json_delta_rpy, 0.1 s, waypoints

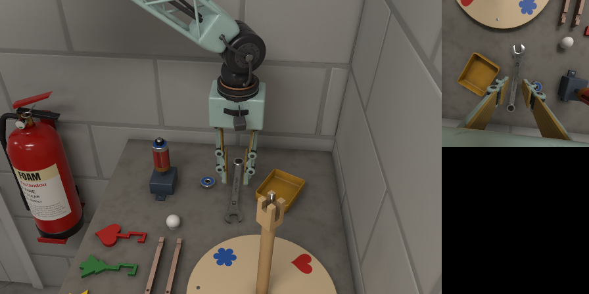R 876 402 59, 0 0 -100, -100 0 0, 40. Base. Camera 924 -375 756, -9 78 -62, 99 11 0

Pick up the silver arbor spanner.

{"arm": {"position": {"x": 6.6, "y": -5.3, "z": -2.0}, "rotation": {"roll": 0.3, "pitch": 0.1, "yaw": 0.3}}, "base": {"forward": -0.1, "left": -0.2, "turn_left": 0.0}}
